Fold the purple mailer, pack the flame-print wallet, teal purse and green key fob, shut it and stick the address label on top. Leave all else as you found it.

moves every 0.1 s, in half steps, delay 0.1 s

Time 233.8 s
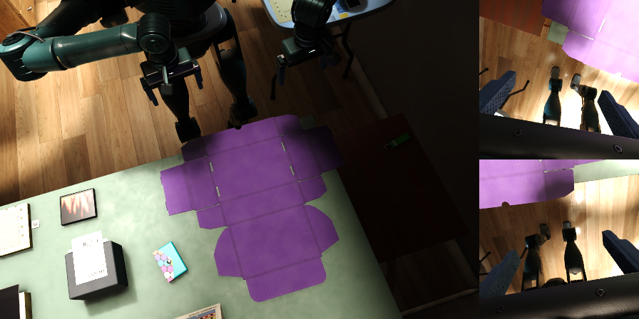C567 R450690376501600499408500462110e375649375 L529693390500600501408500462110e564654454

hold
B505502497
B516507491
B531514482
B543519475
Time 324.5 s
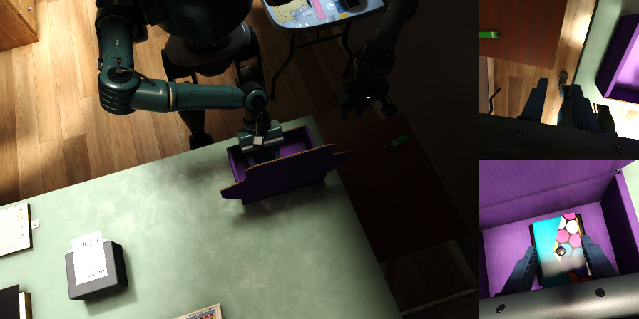C567 R505728337515583447404500473057e427658357 L560706366500600500404500473030e590665433

hold
hold
R498500500
hold
hold
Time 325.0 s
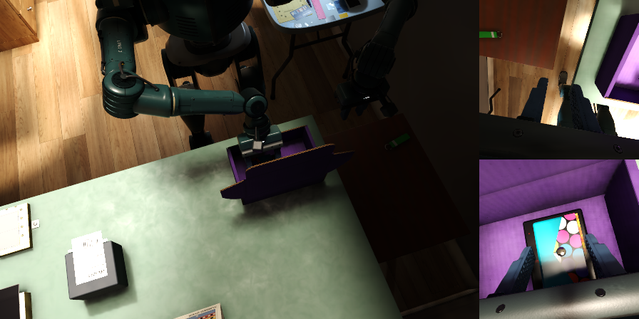C567 R505732337515583447404500473068e428660357 L561706366500600500404500473030e590665433

R500458500 L524536513502480500525
R499416504 L546570528502460500500
R496398515e483436512 L557586537500450500500
R492412531 L555584537498450498500
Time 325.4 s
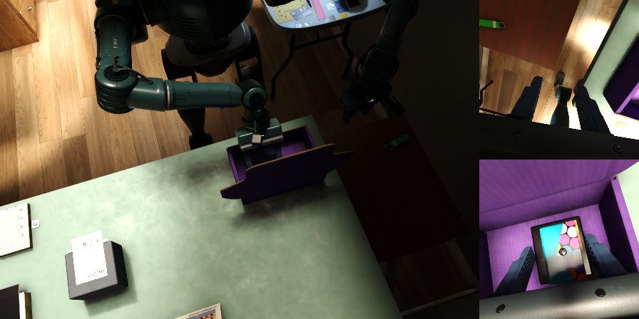C567 R505721337515583447404500473068e426655357 L567715370500600501411500455049e592668438

R483444559 L553584535500452498500
R477476584 L553586535500452500500
R472496596 L555584535500452500500
R474500592 L555584535500450500500
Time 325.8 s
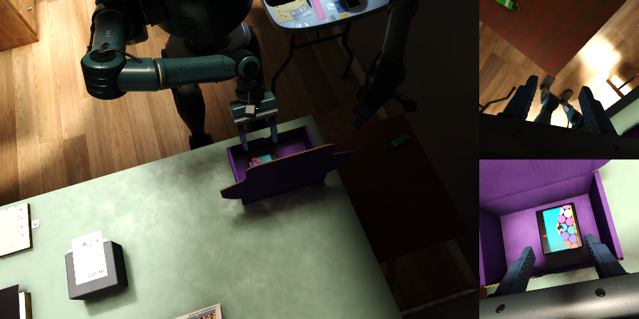C567 R501710351515583447404500473068e423646360 L578734378500600501432501427055e595674449

R483502559 L553584533498450500500
L553582533498452498500
R500502502 L555584535500452498500
L555584535500452500500
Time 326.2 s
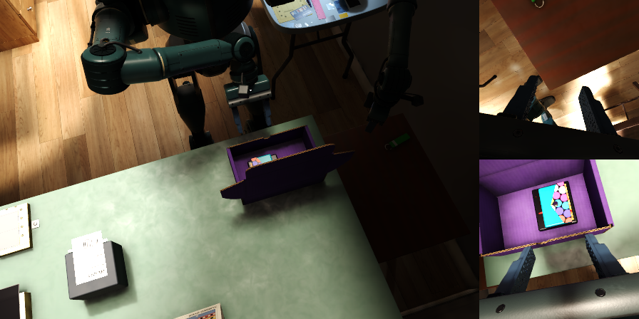C567 R498711361515583447404500473068e424643361 L589751385500600501463501407055e596678457

L555584535500452500500
L555584535500452500500
L553584535500452500500e498512502
L553584535500450498500
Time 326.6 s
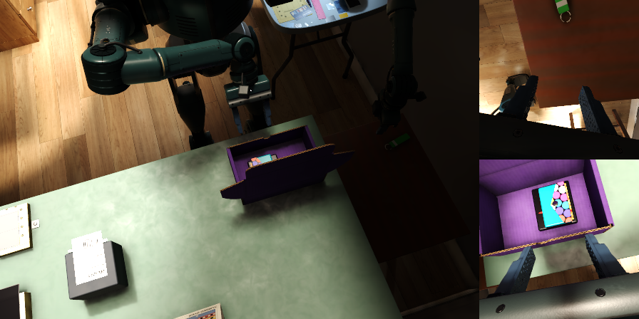C567 R498711361515583447404500473068e424644361 L601769393500600501498501400055e596682460

L553582533498450498500
L553584535498452500500
L553584535500452500500
L551578534500454498500
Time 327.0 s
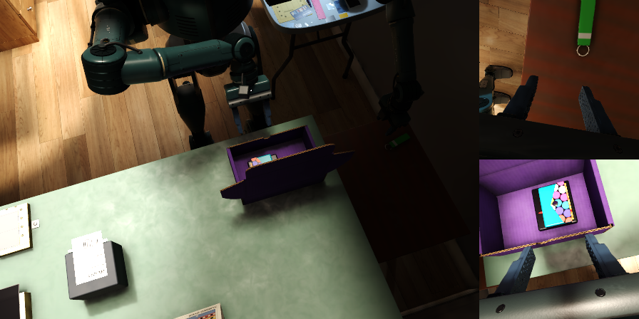C567 R498711361515583447404500473068e425644361 L612787400500600501534501406055e595687458

L531550520500472498500
L511516507
L500500500
L500498500500500500500
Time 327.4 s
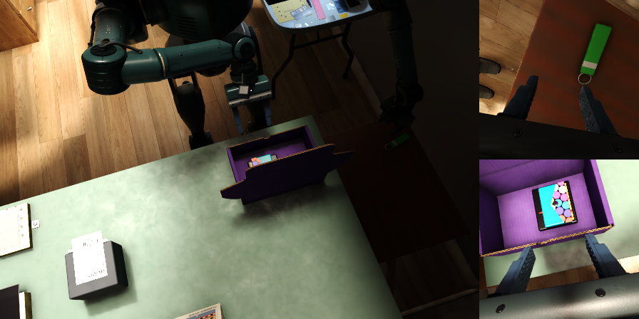C567 R498711361515583447404500473068e425644361 L618796404500600501549501413055e594692455

L500500500
hold
hold
B503505499
B507513499
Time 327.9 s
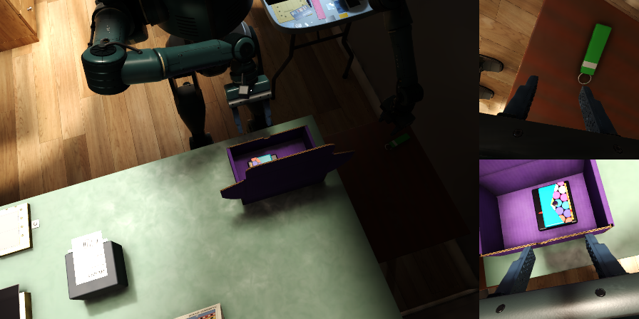C567 R498711361515583447404500473068e425644361 L618796404500600501549501413055e594692455

B511521499
B514527498
B515529498
B515527498
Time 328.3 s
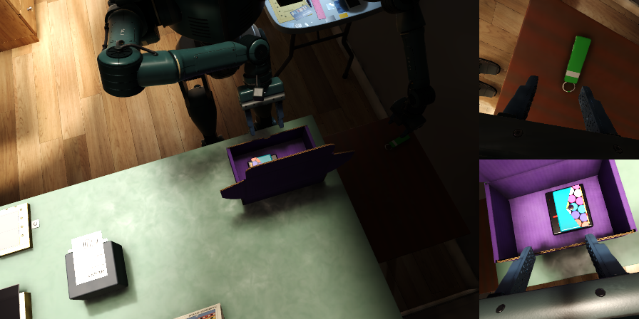C567 R508711359515583447404500474068e433644359 L628796401500600501549501413055e602692453

B512522498
B508515499
hold
hold
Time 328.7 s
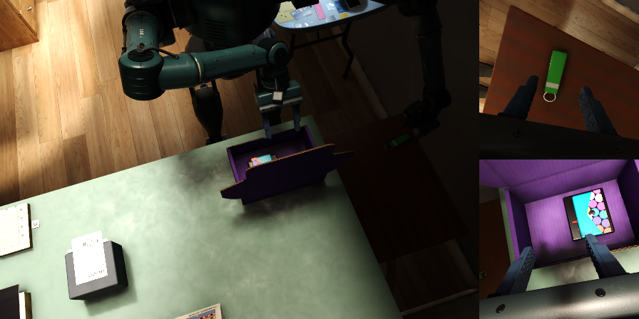C567 R517711357514583447403500474068e443644357 L637796398500600501549501413055e613692450

hold
hold
hold
hold
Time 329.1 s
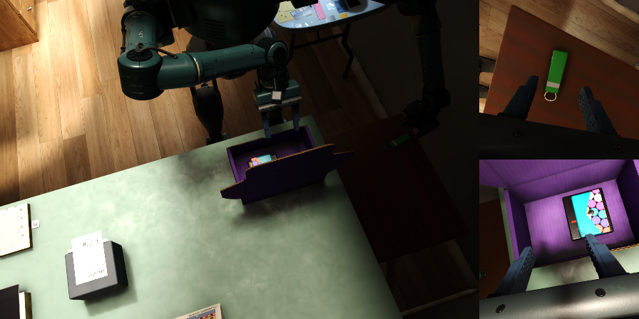C567 R517711357514583447403500474068e443644357 L637796399500600501549501413055e613692450

hold
L490538499
L482572498498502500500
L484558498
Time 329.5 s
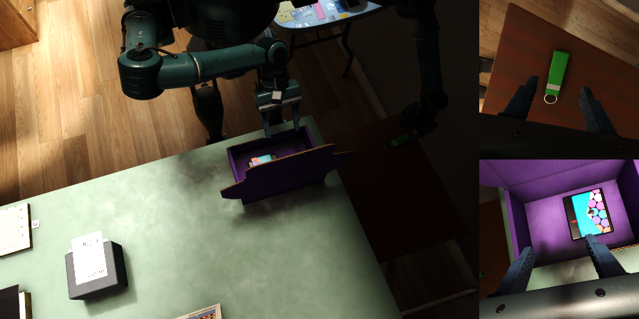C567 R517711357514583447403500474068e443643357 L635801399500600501549501413055e613694449

hold
L500500500
hold
hold
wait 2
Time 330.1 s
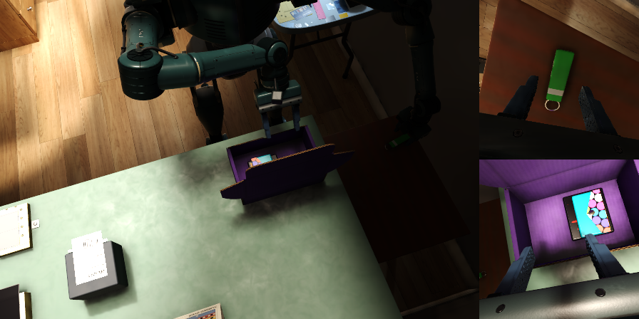C567 R517711357514583447403500474068e443644357 L634806398500600500548500412055e611698446

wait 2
L500522502500498500500
L500542502
L498546500
L500532498
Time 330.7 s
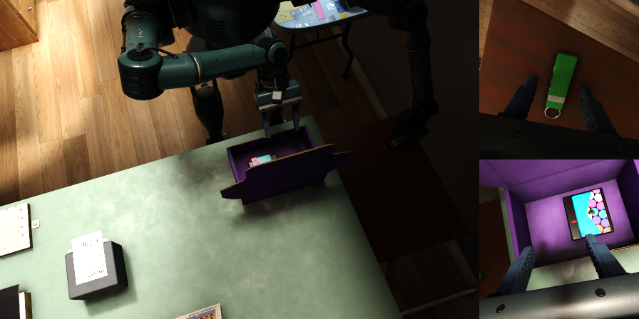C567 R517711357514583447403500474068e443644357 L634811399500600500549500413055e609701445

L500516500
hold
hold
L500502500500500500460
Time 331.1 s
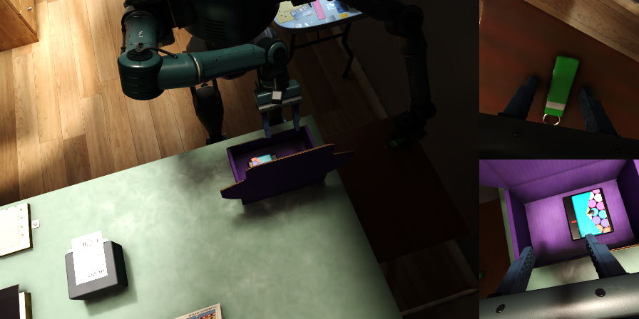C567 R517711357514583447403500474068e443643357 L634814399500600500549500413055e607705443

hold
hold
hold
hold
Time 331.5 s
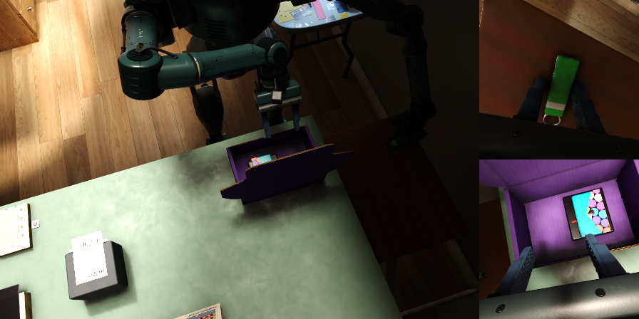C567 R517711357514583447403500474068e443644357 L634814399500600500549500413031e608705443

hold
hold
hold
L502458498
L499414496500502500500
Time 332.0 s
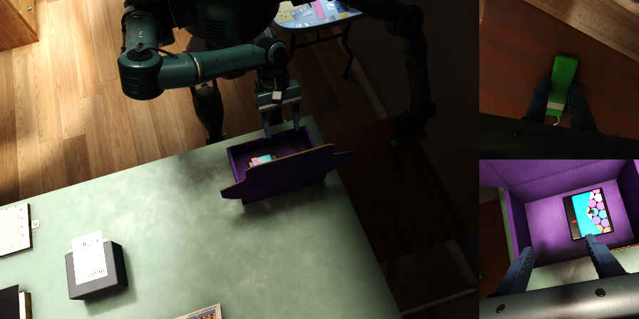C567 R517711357514583447403500474068e443644357 L634814399500600500549500413025e607705443

L489392493500506500500
R494498497502500500486 L470398486500514500500
R463494479512498498500 L456404475500522500500
R428486459522496497500 L446412471500526500500
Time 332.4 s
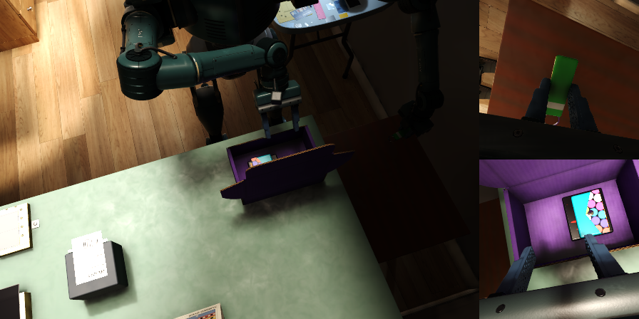C567 R516710356515584448404500474062e442644357 L630792396500600500542499409025e614691451

R407484450528494496500 L439414468500528500500
R405484450528494496500 L437416466502528500500
R411482451528496498500 L439420466502528500500
R411482449528496498500 L439420468500530502500
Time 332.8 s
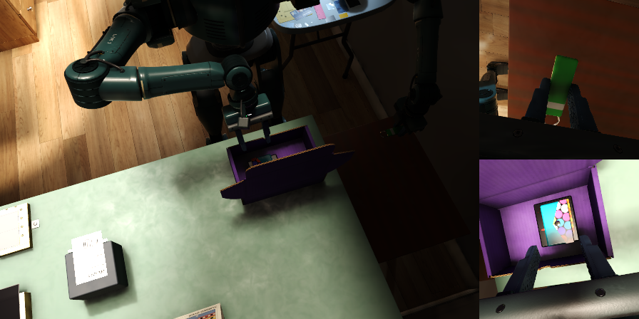C567 R497707346519592466405509471054e416647355 L617774389501600500523500403025e615684455

R411484449530500496500 L439420468500530502500
R415484449533506494500 L437418466500528500500e501478480
R434486454541520487500e444520521 L437420466500528500500
R453490462546536482500 L439420468500530500500
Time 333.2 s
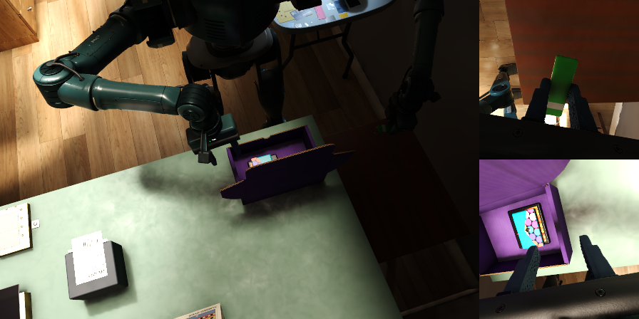C567 R479703335523597488405519476054e395653360 L604757382501600499502499400025e616680454

R470492468548546480500 L439420468502530502500
R480492470548550480500 L439420468502528502500
R484494474546550482500 L439418466500528500500
R487494476546550482500 L437420466500530500500
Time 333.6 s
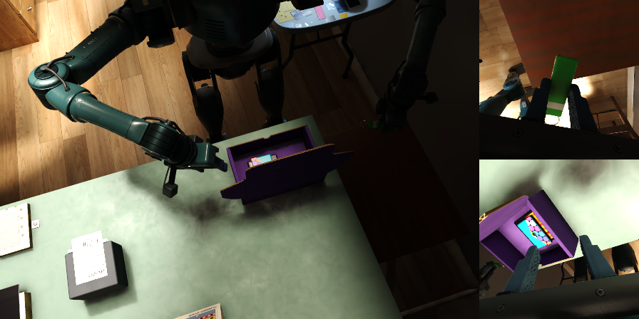C567 R473701328538592512408535518054e389658362 L591740375500600500480500402025e615676447

R487494476546552480500 L437420468500530500500
R487494476544552480500 L437420468500530500500
R489494477544550480500 L433424466500530500500
R491494475546550480500 L429430463502534500500
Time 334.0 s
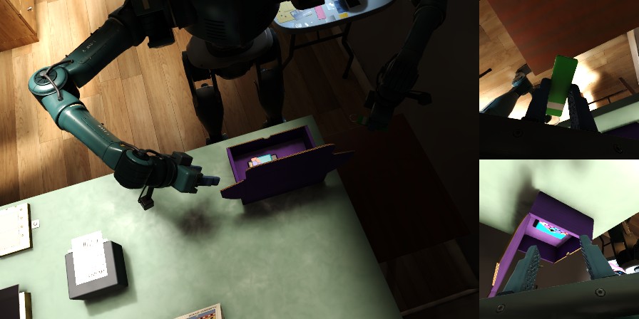C567 R470700323557579523428534561054e386663363 L578722368500600500459500409025e613672437

R490494473546552480500e479516513 L420444460500538500500
R490494471544550480500e478516515 L412456459500542500500
R494494469540546481500e483512512 L408472460500544500500
R499496464536542483500e493512505 L404484456500546500500
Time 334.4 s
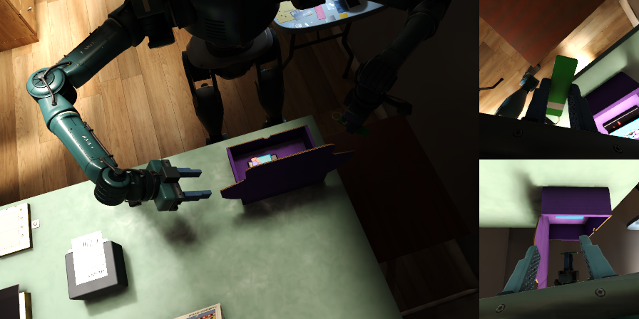C567 R468698318576561522461516591054e382667366 L561711360501600500434500425025e606667421

R510496450529534488500 L402496456500546502500e442490425
R520496439521526491500 L402498456500546502500
R536496423509516495500 L404504458500546500500
R544498418502508498500 L408514460498546500500
